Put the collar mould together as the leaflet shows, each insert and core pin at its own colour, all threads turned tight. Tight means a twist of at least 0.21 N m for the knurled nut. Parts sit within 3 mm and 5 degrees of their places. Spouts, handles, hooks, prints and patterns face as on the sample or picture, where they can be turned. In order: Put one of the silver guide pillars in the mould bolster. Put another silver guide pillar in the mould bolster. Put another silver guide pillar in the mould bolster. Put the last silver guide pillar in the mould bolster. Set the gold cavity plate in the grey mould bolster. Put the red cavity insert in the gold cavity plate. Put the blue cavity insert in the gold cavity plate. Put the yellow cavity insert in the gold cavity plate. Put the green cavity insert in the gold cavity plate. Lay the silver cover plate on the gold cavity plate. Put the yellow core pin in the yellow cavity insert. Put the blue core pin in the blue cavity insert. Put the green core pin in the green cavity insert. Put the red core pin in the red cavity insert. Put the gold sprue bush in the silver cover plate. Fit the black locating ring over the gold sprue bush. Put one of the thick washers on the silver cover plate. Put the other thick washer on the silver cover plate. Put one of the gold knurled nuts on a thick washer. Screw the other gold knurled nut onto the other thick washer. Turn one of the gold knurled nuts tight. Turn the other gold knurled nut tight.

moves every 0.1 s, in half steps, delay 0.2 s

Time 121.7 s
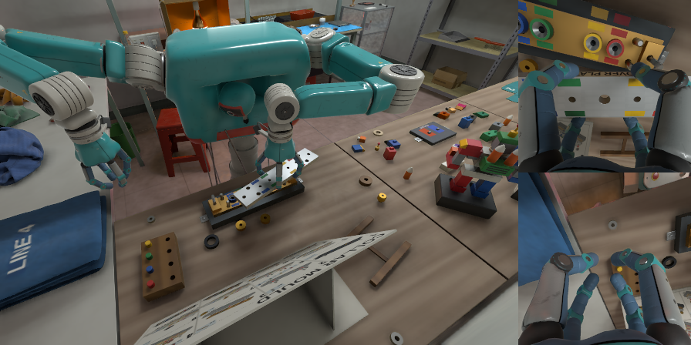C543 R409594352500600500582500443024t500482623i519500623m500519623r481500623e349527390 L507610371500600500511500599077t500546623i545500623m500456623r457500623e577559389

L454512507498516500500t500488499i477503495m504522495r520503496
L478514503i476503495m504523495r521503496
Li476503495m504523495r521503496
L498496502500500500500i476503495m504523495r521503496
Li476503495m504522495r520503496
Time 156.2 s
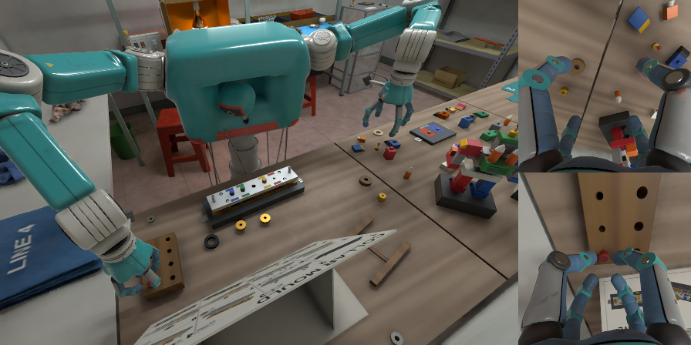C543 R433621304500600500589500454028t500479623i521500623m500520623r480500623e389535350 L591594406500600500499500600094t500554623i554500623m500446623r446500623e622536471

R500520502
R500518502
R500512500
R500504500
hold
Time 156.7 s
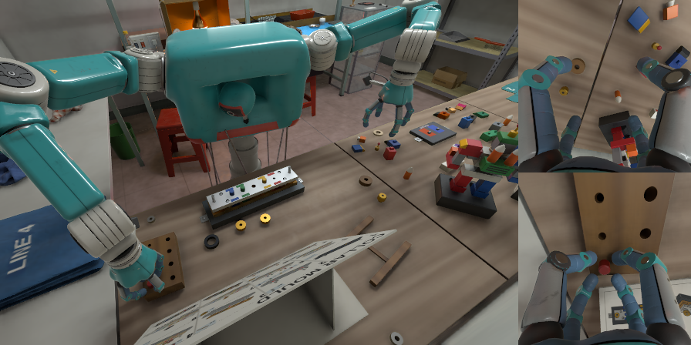C543 R433628304499600500589501454028t500479623i521500623m500520623r480500623e390538349 L591594406500600500499500600094t500554623i554500623m500446623r446500623e622536471

R498498502
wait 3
Rt500505500i495500500m500495500r505500500
hold
Rt500505500i495500500m500494500r505500500
Rt500505500i494500500m500494500r505500500
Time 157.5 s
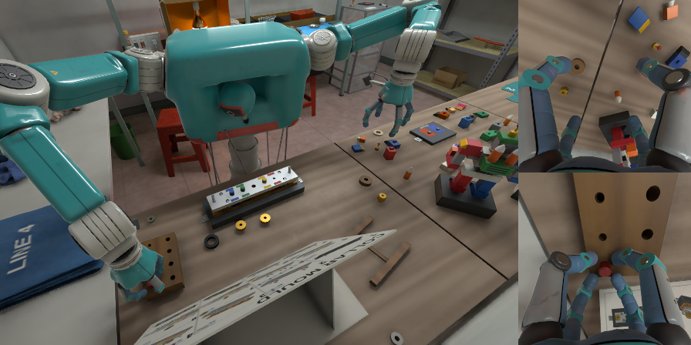C543 R433628304499600500589501454024t500481623i519500623m500519623r481500623e390539349 L591594406500600500499500600094t500554623i554500623m500446623r446500623e622536471

Rt500505500i494500500m500494500r505500500
Rt500505500i494500500m500494500r505500500
Rt500505500r505500500
Rt500506496i490500494m500490494r509500495
Rt500511493i482500488m500481488r518500489
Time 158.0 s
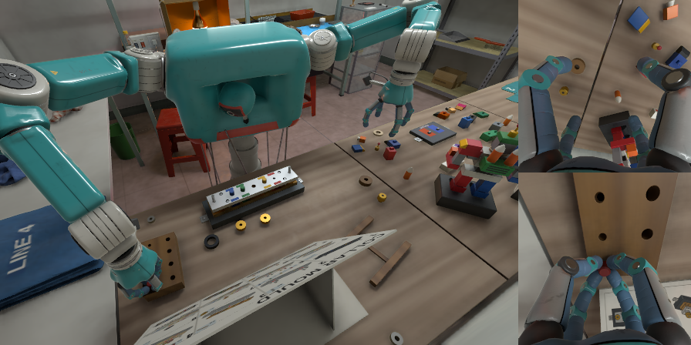C543 R433628304499600500589501454012t500487623i513500624m500512624r487500624e390539349 L591594406500600500499500600094t500554623i554500623m500446623r446500623e622536471

Rt500516489i476500483m500475482r523500483
R500488502t500515490
R500470502i478500485m500477484r522500485e500482504
R500452502r521500486e499470508
R502440502
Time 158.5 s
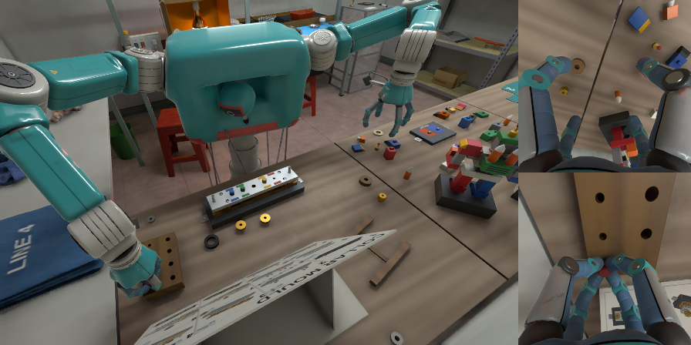C543 R433627304499600500589501454008t500489622i511500623m500510623r489500622e390538349 L591594406500600500499500600094t500554623i554500623m500446623r446500623e622536471

R515434515
R535430538
R552438557
R565458570
R571478578e530468502
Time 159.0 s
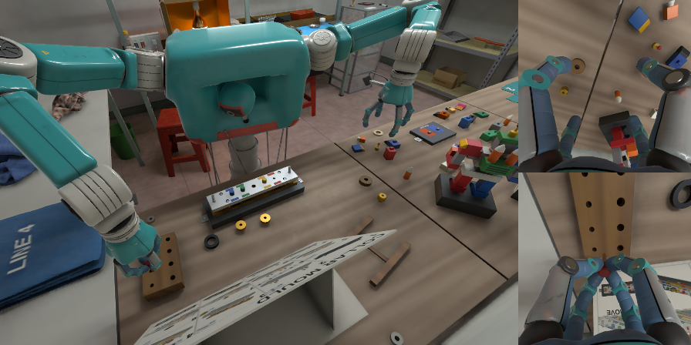C543 R437612308499600500589501454008t500489622i511500623m500510623r489500622e389529352 L591594406500600500499500600094t500554623i554500623m500446623r446500623e622536471

R573488579e542470499
R573494581
R573498581
R575498579
R575496581502498500500e566482498
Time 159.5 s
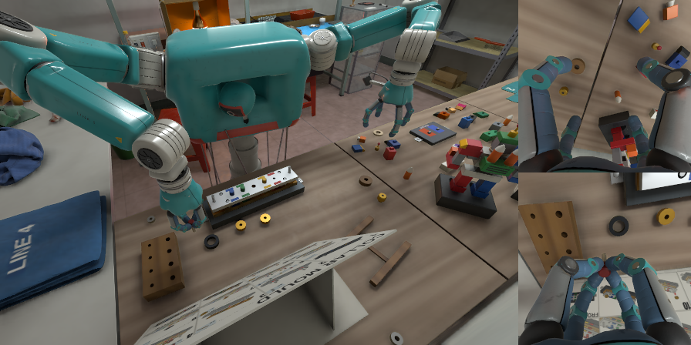C543 R458606331499600500589501454008t500489622i511500623m500510623r489500622e397521353 L591594406500600500499500600094t500554623i554500623m500446623r446500623e622536471

R573496581e572482501
R573498579e574486503
R573500579e579490507
R575498579e583490513
R575498581
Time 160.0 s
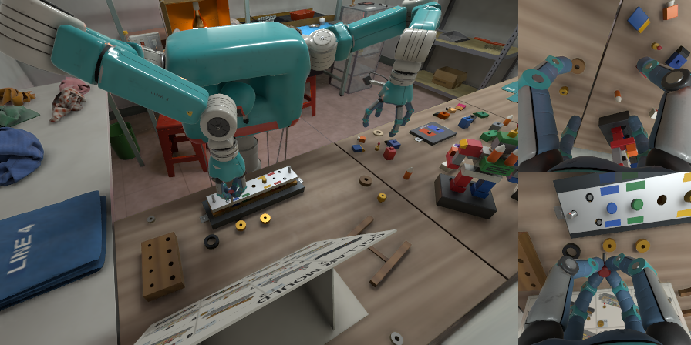C543 R477606350499600500589501455008t500489622i511500623m500510623r489500622e416516353 L591594406500600500499500600094t500554623i554500623m500446623r446500623e622536471

R575500579
R571506578
R569512574500498498500
R554520557e570510526
R530526532
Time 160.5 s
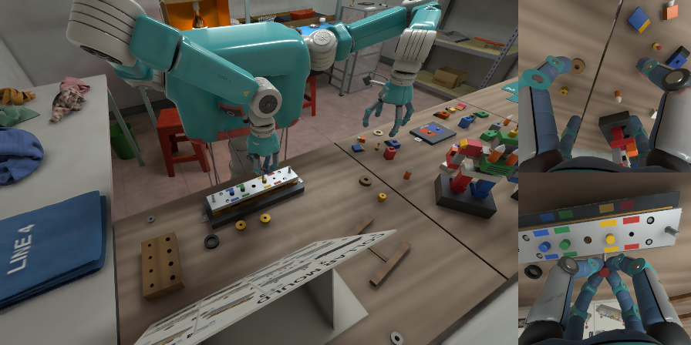C543 R500608374499600500589501455008t500489622i511500623m500510623r489500622e440515358 L591594406500600500499500600094t500554623i554500623m500446623r446500623e622536471

R511522513
R500510504
R500500502
R500498502
hold
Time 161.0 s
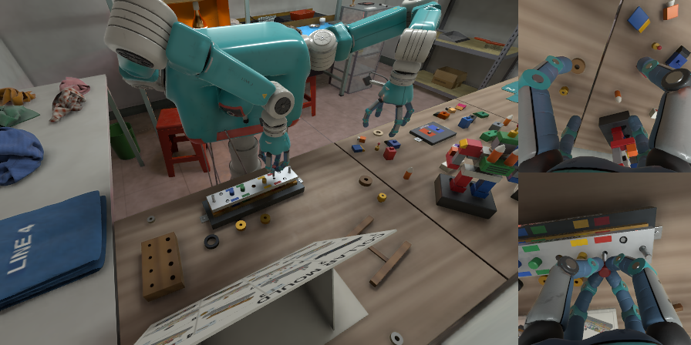C543 R507613381500600500590500456008t500489622i511500623m500510623r489500622e451518361 L591594406500600500499500600094t500554623i554500623m500446623r446500623e622536471

R498502500498500498500
R498510500496500496500
R500514502498500496500
R500516502
R500518502
R500520502
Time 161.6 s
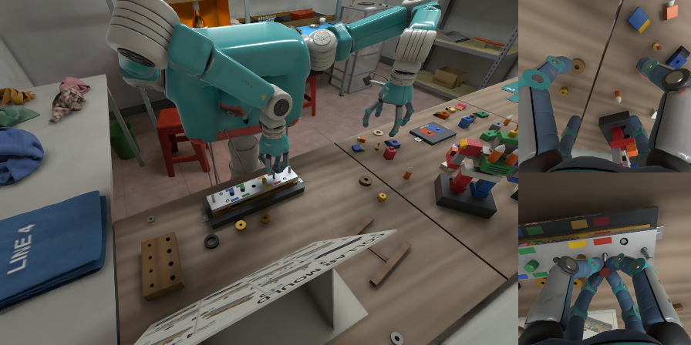C543 R507615381502600499590498456008t500489622i511500623m500510623r489500622e451519362 L591594406500600500499500600094t500554623i554500623m500446623r446500623e622536471

R500520502
R498518500
R498510500
R500502502
hold
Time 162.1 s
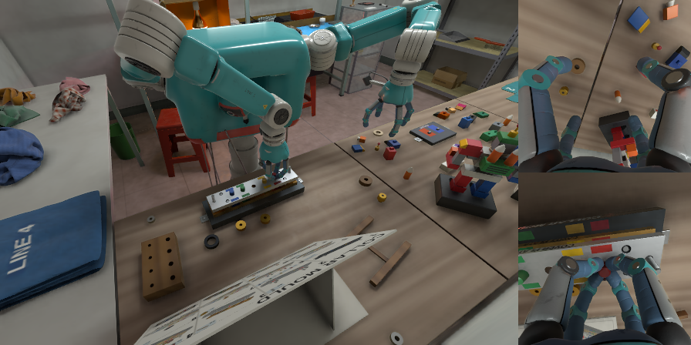C543 R507621381502600499590498456008t500489622i511500623m500510623r489500622e453522361 L591594406500600500499500600094t500554623i554500623m500446623r446500623e622536471

hold
Rt500511494i483500490m500482489r516500490 Lt500496500i496500500m500505500r504500500
Rt500504498i494500497m500493497r506500497 Lt500488500i489500500m500513500r512500500
Rt500499500i501500500m500501500r499500500 Li489500500r512500500
Rt500498500i502500500m500502500r498500500 Lt500492500i489500500m500512500r512500500
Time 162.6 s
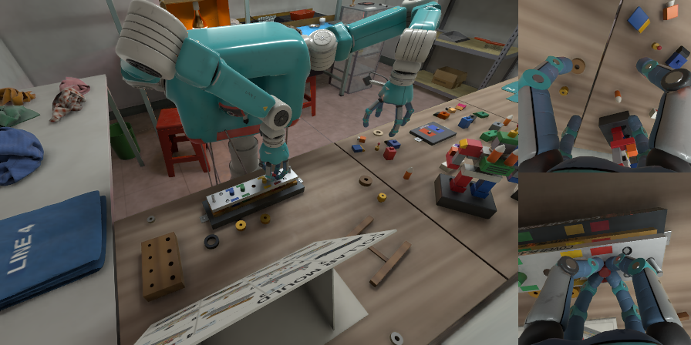C543 R507622381502600499590498456008t500489622i511500623m500510623r489500622e454523361 L591594406500600500499500600093t500553623i553500623m500447623r447500623e622536471

Rt500497500i503500500m500503500r497500500 Lt500496500i488500500m500512500r512500500
Lt500495500i488500500m500512500r512500500
Lt500488500i488500500m500512500r512500500
Ri503500500m500503500r498500500 Lt500488500i494500500m500505500r505500500
Ri502500500 Lt500489500i494500500m500505500r505500500
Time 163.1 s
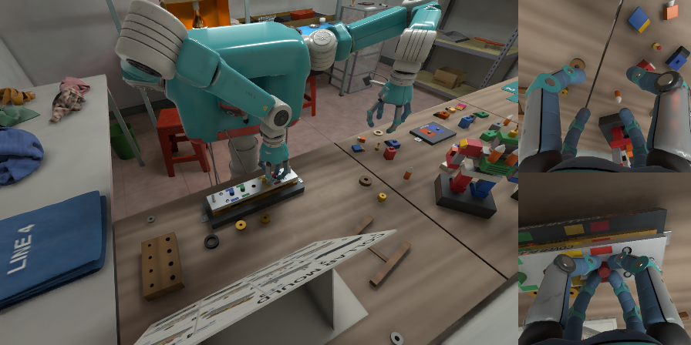C543 R507622381502600499590498456015t500485622i514500623m500514623r486500623e454523361 L591594406500600500499500600062t500541623i537500624m500465623r464500623e622536471

Li496500500r503500500
Rt500499500i501500500r499500500 Lt500490497i484500495m500515495r516500495
Rm500501500 Lt500498499i497500499m500502499r502500499
R498496500 L500500500500498500500t500501501i501500501m500498501r499500501
R498480500 L499508488500490500500t500504501i506500502r494500502
